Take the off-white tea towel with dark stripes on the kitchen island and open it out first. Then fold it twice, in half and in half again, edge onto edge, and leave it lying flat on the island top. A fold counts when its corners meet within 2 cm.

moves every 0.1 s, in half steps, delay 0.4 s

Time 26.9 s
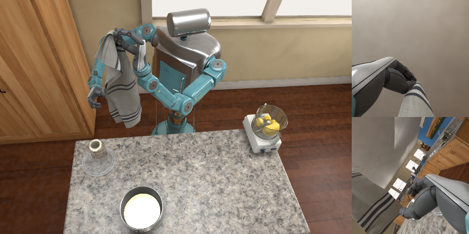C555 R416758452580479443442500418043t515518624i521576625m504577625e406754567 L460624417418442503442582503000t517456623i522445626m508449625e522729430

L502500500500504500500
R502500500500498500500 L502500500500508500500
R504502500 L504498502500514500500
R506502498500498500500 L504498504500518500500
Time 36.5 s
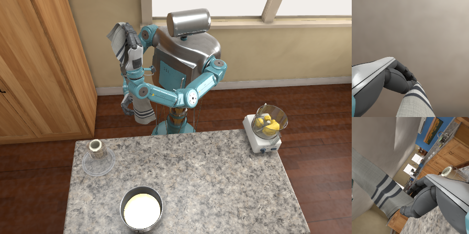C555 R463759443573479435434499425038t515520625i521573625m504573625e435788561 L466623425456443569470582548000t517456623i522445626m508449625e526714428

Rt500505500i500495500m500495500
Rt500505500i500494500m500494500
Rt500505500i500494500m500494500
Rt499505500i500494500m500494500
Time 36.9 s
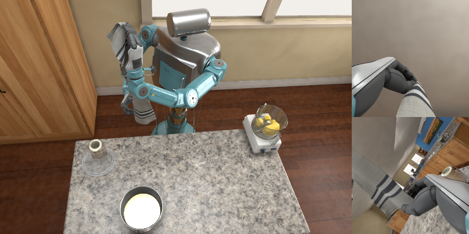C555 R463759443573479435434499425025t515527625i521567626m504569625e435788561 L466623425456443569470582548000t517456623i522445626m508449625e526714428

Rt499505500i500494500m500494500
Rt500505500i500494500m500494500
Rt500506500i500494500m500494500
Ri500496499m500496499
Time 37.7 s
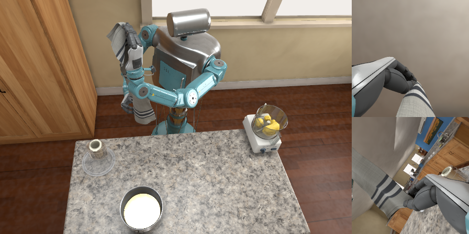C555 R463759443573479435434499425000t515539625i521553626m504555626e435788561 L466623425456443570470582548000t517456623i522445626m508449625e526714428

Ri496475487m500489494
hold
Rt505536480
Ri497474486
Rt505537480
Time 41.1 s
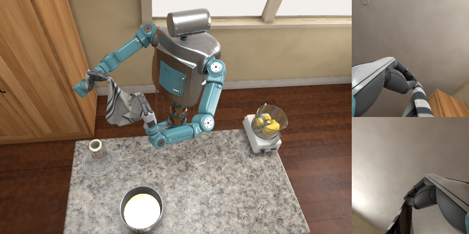C555 R432703446595480477478403492000t514543624i521550626m503551625e417748520 L476697410451453573498585553000t517456623i522445626m508450625e554757423

R499424488498532498500 L480540505523498477500
R505422484502536496500 L480542505523498477500
R511418480502538496500 L480542507523496477500
R519412475502540494500 L480544507525496477500
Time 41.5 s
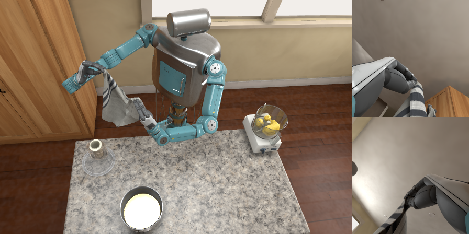C555 R430690445597486478489401512000t514544624i521550626m503551625e423729507 L471707411442449564511573568000t518456623i522445626m508450625e561766426

R523412473502540494500 L480544505525498477500
R523414473502540494500 L480544505525498477500
R525412471502540494500 L480542505525498477500
R527412471502540494500 L480542507525498477500
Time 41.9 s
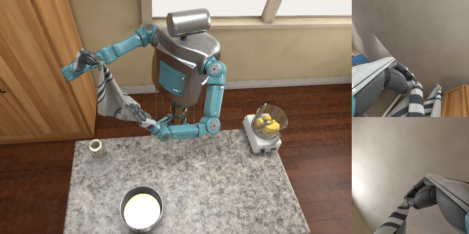C555 R431674440588485455491402515000t514544624i521550626m503551625e416730514 L466715412432450554521557579000t518456623i522445626m508450625e566772430

R527412471502540494500 L480542507525498477500
R527412471504540494500 L480544507525498477500
R527412469504540496500 L478544505525498477500
R527412469502540496500 L478542505525496477500
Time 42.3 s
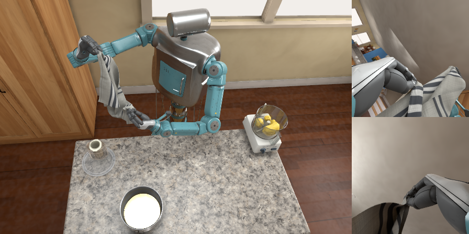C555 R435655433571483432492402516000t514544624i521551626m503551625e414726517 L462725413423453544527538589000t518456623i522445626m508450625e568778437

R527414469502540494500 L480542505525496477500
R519440477502530496500 L486530503517498483500
R508474490 L494512502
hold
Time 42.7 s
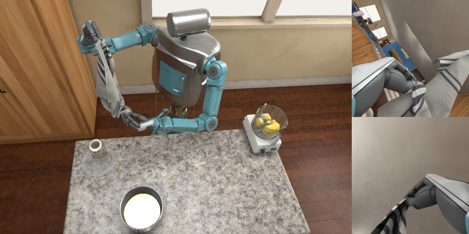C555 R440636427549483414493401516000t514544624i521551626m503551625e416717514 L457734414415459534531516594000t519456623i521445626m508451625e565786446

hold
hold
R502498500
hold
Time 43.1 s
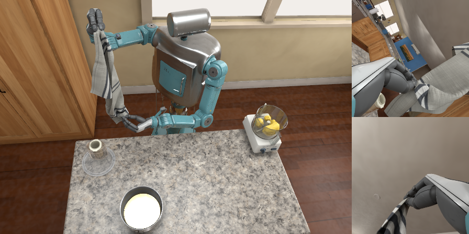C555 R444623422530483406494401516000t514544624i521551626m503551625e421707511 L454741414410466529530501595000t519456623i521445626m508451624e561790454

hold
hold
R500500500
hold
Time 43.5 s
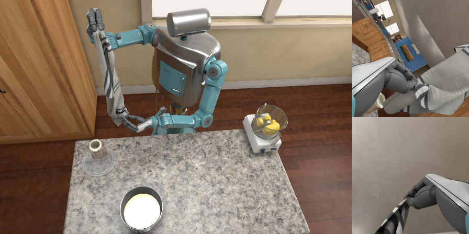C555 R444623422530483406494401516000t514544624i521551626m503551625e421707511 L454741414410466529530501595000t519456623i521445626m508451624e561790454

hold
hold
hold
hold
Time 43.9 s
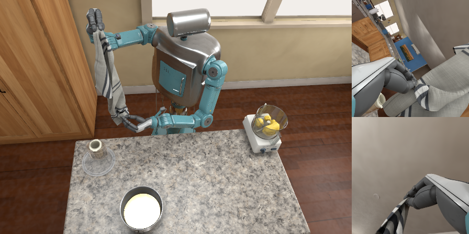C555 R443623422530483406494401516000t514544624i521551626m503551625e421707511 L454741414410466529530501595000t519456623i521445626m508451624e561790454

hold
hold
hold
hold
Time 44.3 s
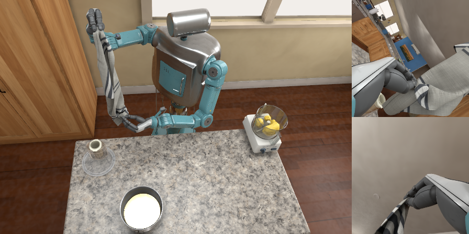C555 R443623422530483406494401516000t514544624i521551626m503551625e421707511 L454741414410466529530501595000t519456623i521445626m508451624e561790454

hold
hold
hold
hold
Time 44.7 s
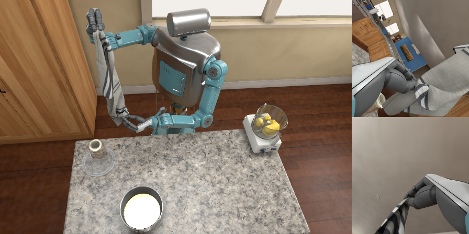C555 R443623422530483406494401516000t514544624i521551626m503551625e421707511 L454741414410466529530501595000t519456623i521445626m508451624e561790454

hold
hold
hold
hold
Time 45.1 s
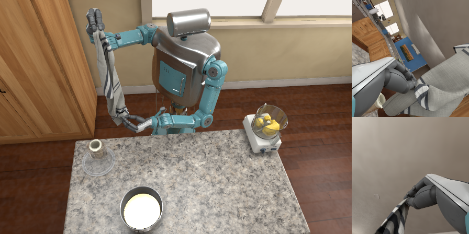C555 R443623422530483406494401516000t514544624i521551626m503551625e421707511 L454741414410466529530501595000t519456623i521445626m508451624e561790454

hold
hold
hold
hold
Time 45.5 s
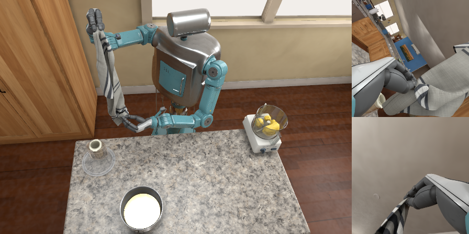C555 R443623422530483406494401516000t514544624i521551626m503551625e421707511 L454741414410466529530501595000t519456623i521445626m508451624e561790454

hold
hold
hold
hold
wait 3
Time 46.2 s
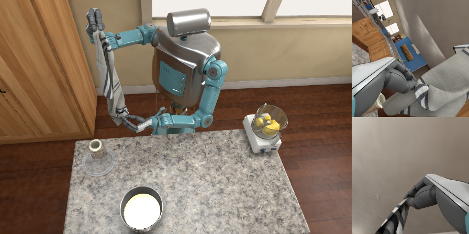C555 R443623422530483406494401516000t514544624i521551626m503551625e421707511 L454741414410466529530501595000t519456623i521445626m508451624e561790454

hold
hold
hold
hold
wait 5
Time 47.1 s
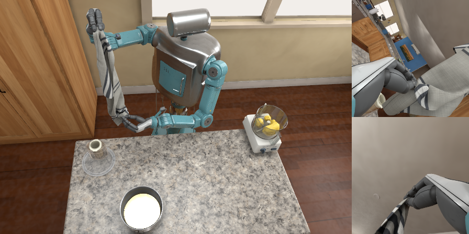C555 R443623422530483406494401516000t514544624i521551626m503551625e421707511 L454741414410466529530501595000t519456623i521445626m508451624e561790454

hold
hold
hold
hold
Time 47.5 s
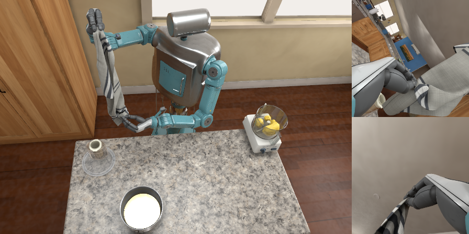C555 R443623422530483406494401516000t514544624i521551626m503551625e421707511 L454741414410466529530501595000t519456623i521445626m508451624e561790454

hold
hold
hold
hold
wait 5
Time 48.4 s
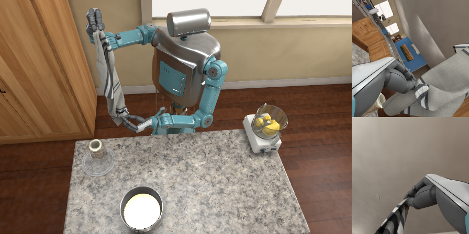C555 R443623422530483406494401516000t514544624i521551626m503551625e421707511 L454741414410466529530501595000t519456623i521445626m508451624e561790454

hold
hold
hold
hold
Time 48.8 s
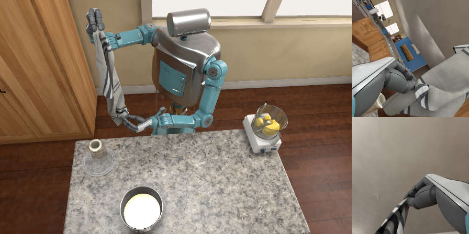C555 R443623422530483406494401516000t514544624i521551626m503551625e421707511 L454741414410466529530501595000t519456623i521445626m508451624e561790454

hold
Lt500473485i498523488m497507495
Lt498491495i499507496m497496499
Lt496515501i500488499m498480501
Lt496526502i500482500m499475502
Lt497529503i500479500m500478502
Lt499516501i500488500
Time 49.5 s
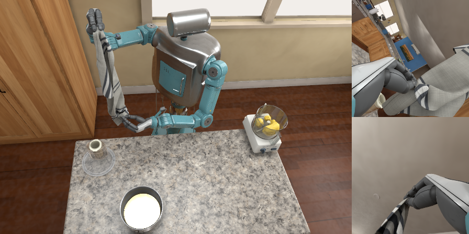C555 R443623422530483406494401516000t514544624i521551626m503551625e421707511 L454741414410466529530501595000t519456623i521445626m507452624e561790454

Lt500505500i500496500m500496500
Li500501500
Li500501500
hold
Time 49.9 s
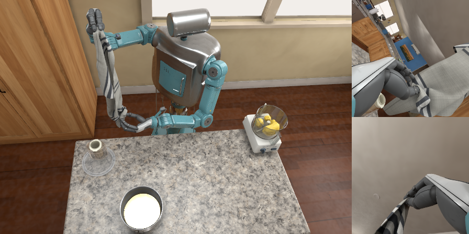C555 R443623422530483406494401516000t514544624i521551626m503551625e421707511 L454741414410466529530501595033t515477624i521428626m504429625e561790454

hold
hold
hold
hold
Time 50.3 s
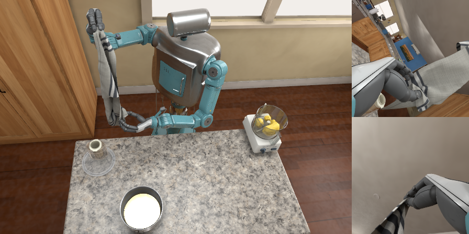C555 R443623422530483406494401516000t514544624i521551626m503551625e421707511 L454741414410466529530501595042t515482624i521425625m504425625e561790454

L512504495500504498500
L535510482498510494500
L555514472496516492500
L563518469496518492500
